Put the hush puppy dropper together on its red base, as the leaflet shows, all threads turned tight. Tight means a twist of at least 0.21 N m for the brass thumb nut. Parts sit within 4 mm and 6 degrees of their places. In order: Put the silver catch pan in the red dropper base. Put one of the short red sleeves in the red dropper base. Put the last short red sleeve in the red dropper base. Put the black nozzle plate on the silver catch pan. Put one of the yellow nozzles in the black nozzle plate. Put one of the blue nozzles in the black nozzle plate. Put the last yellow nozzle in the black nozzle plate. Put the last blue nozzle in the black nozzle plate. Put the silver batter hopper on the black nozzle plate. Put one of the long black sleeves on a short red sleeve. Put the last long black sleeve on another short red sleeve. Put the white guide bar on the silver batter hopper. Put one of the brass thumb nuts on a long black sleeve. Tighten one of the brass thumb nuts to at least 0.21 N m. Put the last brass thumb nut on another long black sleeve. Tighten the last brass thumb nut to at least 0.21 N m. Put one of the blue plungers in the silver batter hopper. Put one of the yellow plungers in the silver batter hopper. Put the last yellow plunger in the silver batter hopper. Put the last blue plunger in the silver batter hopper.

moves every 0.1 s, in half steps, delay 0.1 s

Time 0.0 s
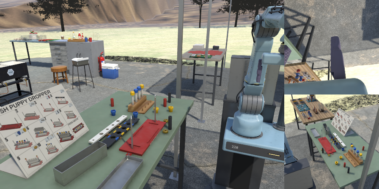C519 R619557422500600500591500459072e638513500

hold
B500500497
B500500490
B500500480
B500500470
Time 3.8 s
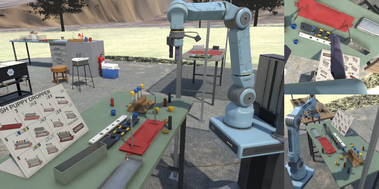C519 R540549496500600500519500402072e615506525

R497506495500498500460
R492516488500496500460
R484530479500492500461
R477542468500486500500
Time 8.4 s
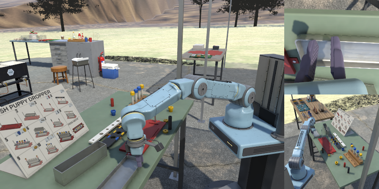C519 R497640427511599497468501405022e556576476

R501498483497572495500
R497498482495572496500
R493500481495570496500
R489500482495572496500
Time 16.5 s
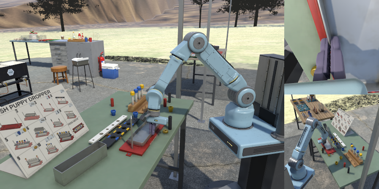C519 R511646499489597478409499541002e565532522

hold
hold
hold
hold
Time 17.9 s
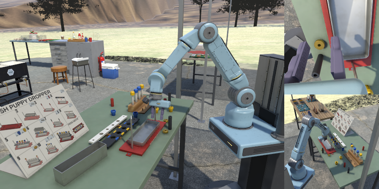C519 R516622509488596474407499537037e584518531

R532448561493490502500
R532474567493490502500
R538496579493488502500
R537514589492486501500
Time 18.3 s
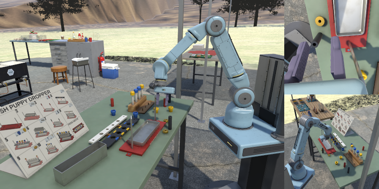C519 R523612523489594468404499529037e593514539

R535522595490486502500
R532526598490486502500
R531528597490484502500
R525526600492484501500
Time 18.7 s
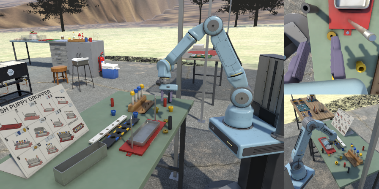C519 R531617544492591460402499519037e592516552

R521526602490486499500
R517526604490486499500
R513526603492486501500e487536578
R508526601492486501500
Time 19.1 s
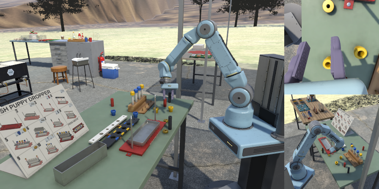C519 R535623567496588453400500507037e589522567

R506526605490486499500
R503526602490486499500
R499524597492486501500
R497520581493488499500
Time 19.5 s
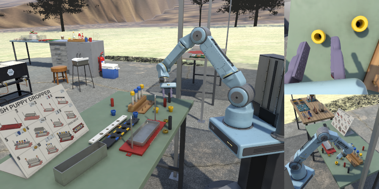C519 R536628589502584446400500496037e585534584

R495516561494492500500
R495510543497494500500
R498506527
hold
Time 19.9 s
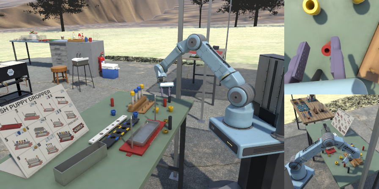C519 R535631602505582443400500490037e583541591

R500502503500500500500
R500500500
hold
hold
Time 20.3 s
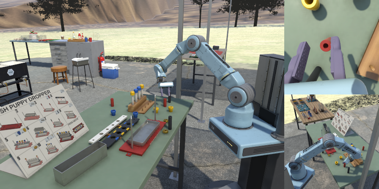C519 R535632603506582443400500490037e583541591

R500506500
R502510501
R503512503
R503512503
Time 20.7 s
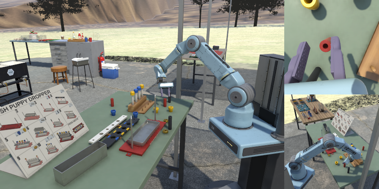C519 R535633603506582443400500490037e583542591

R502518501
R500524500
R498532499498500499500
R500538500
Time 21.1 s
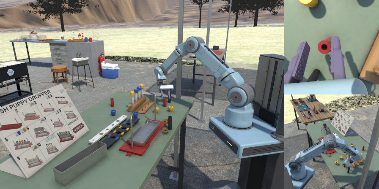C519 R535638603506582443400500490037e581545593

R502530501
R503518500
R503510500
hold
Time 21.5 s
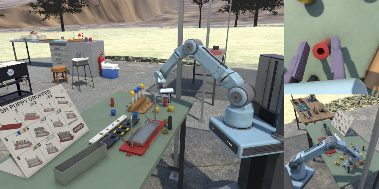C519 R536643603506582443400500490037e580548594

hold
R500498500500500500476
hold
hold
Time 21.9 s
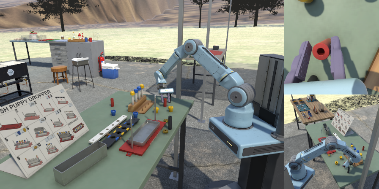C519 R536643603506582443400500490022e580548594

hold
hold
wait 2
R500500500500500500490
hold
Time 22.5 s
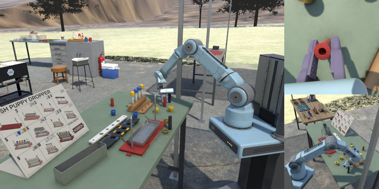C519 R536643603506582443400500490020e580548594

hold
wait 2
R500492500
R500482497
R498464493500502500500
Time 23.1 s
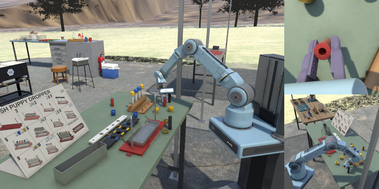C519 R536642603506582443400500490020e581546594

R496450486500504500500
R492444467500508500500
R486444446500512500500
R480444428500516500500
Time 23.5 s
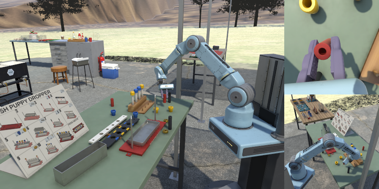C519 R534631598503582443400500495020e583538587

R476444420500520500500e520446446
R476446414500522500500
R476446414499520502500
R475446416499520502500
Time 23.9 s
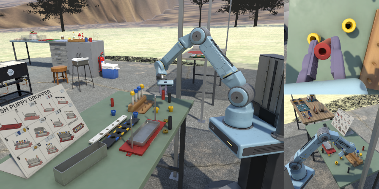C519 R530620580495582443400500510020e587526574

R476444414500522500500
R477446415500522500500
R477446415500520500500
R476448420500518500500
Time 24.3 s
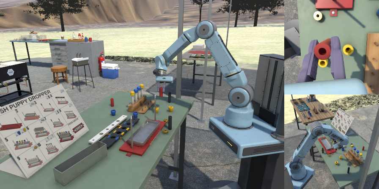C519 R524608561485582445403500526020e593517560

R477450422500518500500
R482458435500516500500
R487468450499512502500
R489478467499508502500
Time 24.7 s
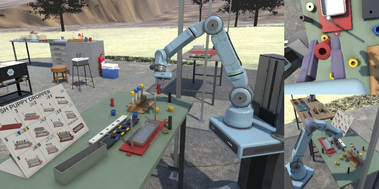C519 R520598545478582447408500538020e597513550

R494486479500506500500
R496494492
hold
hold
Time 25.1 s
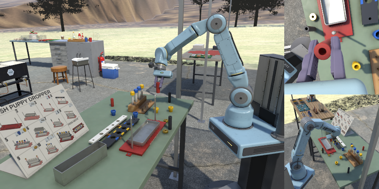C519 R519595541476582448409500542020e598512548

hold
R491500492
R480502483
R479504482
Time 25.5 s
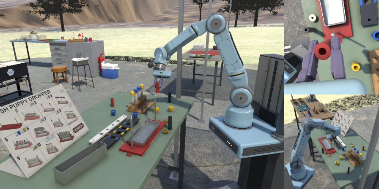C519 R517595540476582448409500541020e597513548

R485504490
R492506494499500502500
R497512497
R500514500
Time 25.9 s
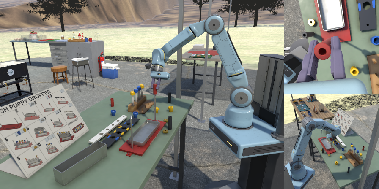C519 R515597538476582448409500541020e595514548

R502518501
R500534500
R500550500
R500570500e471520522
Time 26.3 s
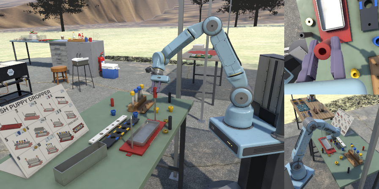C519 R515604538476582447409500541020e591515550

R502584501
R499594502
R500598500
R500590500
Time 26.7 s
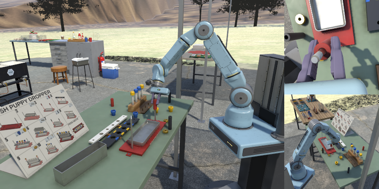C519 R515624538476582447409500541020e581523556

R503582500
R502562501
R500544500
R500526500
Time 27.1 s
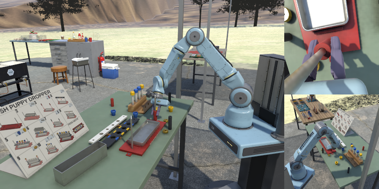C519 R515639538476582447409500541020e574530561

R501514498
R500504500
hold
hold
R500500500
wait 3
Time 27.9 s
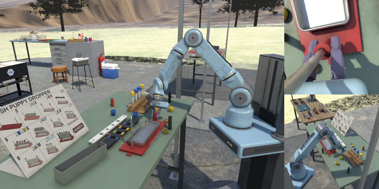C519 R515640538476582447409500541020e573531562

R500500500500500500512
hold
hold
hold
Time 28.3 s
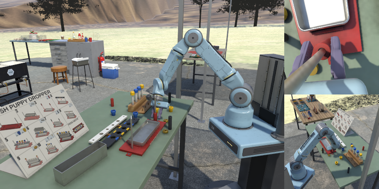C519 R515640538476582447409500541032e573531562

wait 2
R497492500500500500505
R496482502
R496464502
R496446502
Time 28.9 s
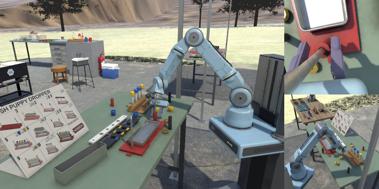C519 R514636538476582447409500541037e575529560

R497426503500502500500
R496408505
R494398508500504500500
R489398509500506500500
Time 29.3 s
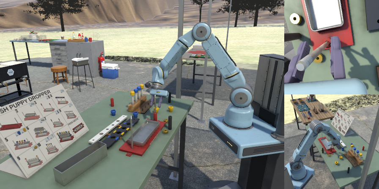C519 R513617539475582448410500543037e584520553

R487410512500506500500
R484424515500508500500
R475448526500512500500
R465472536499518502500
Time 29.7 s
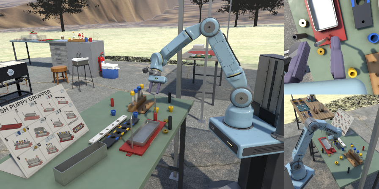C519 R509600543471582450413499549037e591516550

R450494550499524502500
R440510562499530502500
R433522569499534502500
R431526572499536502500
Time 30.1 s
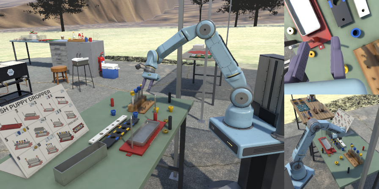C519 R499601554462581455423500564037e586519552

R431528575499538502500
R430530577499538502500e454540526
R429530574500536503500
R429530574500536503500
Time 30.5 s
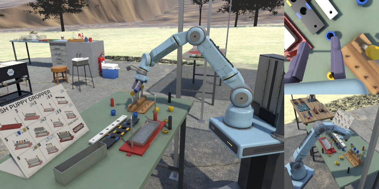C519 R481607572449580468447500585037e573529558

R431530575500538503500
R431530575500538503500
R431530575500536503500
R431530575500536503500
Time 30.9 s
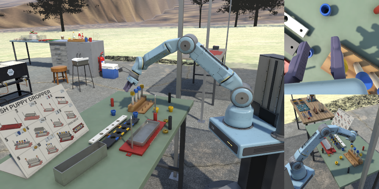C519 R466614589442579483472500596037e562542561

R432534574500536503500
R434542572500536503500
R438550570502534504500
R443552564502532504500
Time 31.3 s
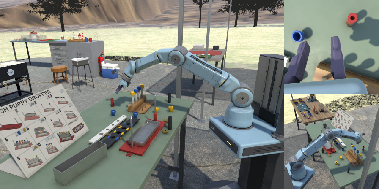C519 R452622605438579499499500600037e550561563

R452546551500526503500
R461538540500520503500
R474528531500514503500
R486516517502508501500
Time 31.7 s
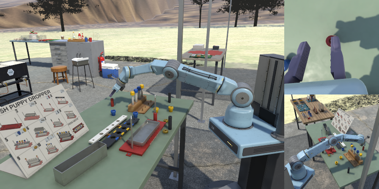C519 R443631614438578509514501599037e544579567

R494506508
hold
hold
hold
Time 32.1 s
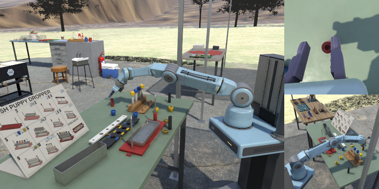C519 R442631615438578510516500599037e544582568

R501504498
R503508500
R502510501
R502512501500500503500
R502518501
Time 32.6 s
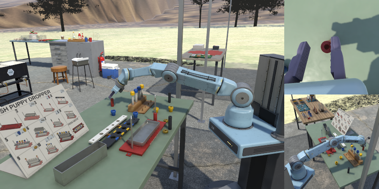C519 R443633615437577510516500599037e544581568

R500524500500500500500
R502534501
R500536500
R501530498
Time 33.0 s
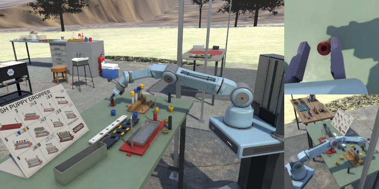C519 R443639615437577510516500599037e543584568

R498522496
R500508497
hold
hold
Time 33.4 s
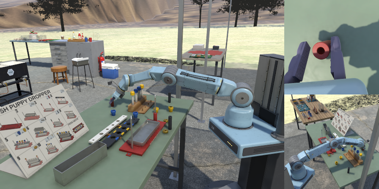C519 R443643615437577510516500599037e543585568

R500500500
R500500500500500500476
hold
hold
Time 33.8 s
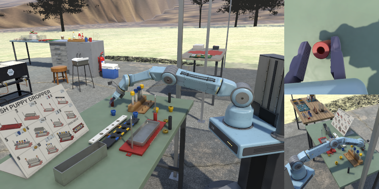C519 R443643615437577510516500599026e543585568

hold
hold
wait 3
R500492500
R500480497
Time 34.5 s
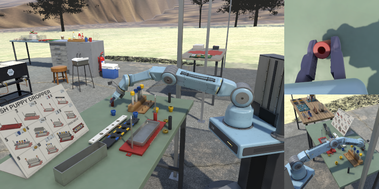C519 R443643615437577510516500599021e543585568

R502462491500498500500
R504452483500496500500
R511450462500490500500
R518452439500484500500
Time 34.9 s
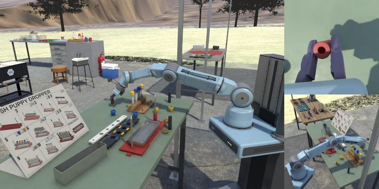C519 R444634612437577509514500599021e544575565

R522454419500480500500
R526460407498476499500
R529466398498472499500
R530468400498472499500
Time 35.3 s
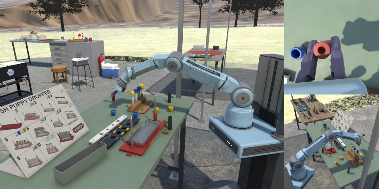C519 R449625594436577498497500600021e550557557

R530472397498472499500
R530474397500474500500
R530474397500472500500
R530474397498472499500
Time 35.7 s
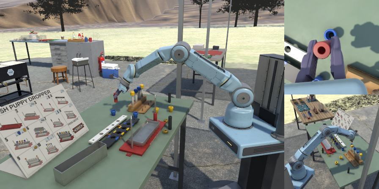C519 R456619571438577485476500597021e557544551

R530476400500472497500
R530474400501472498500e527464478
R531474395500472500500
R530474400498474499500
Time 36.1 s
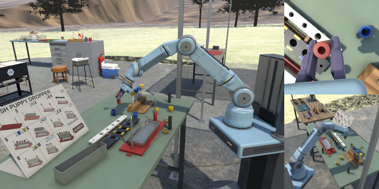C519 R463613548443577473456499590021e563535545

R529476398498474499500
R531474395500472500500
R533474397500472500500
R531474398500472500500
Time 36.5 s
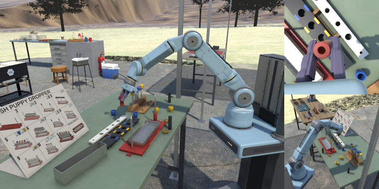C519 R470608526450577461439500579021e568530538

R531474398498472499500
R531474398498472499500
R531474398500472500500
R531476398500472500500
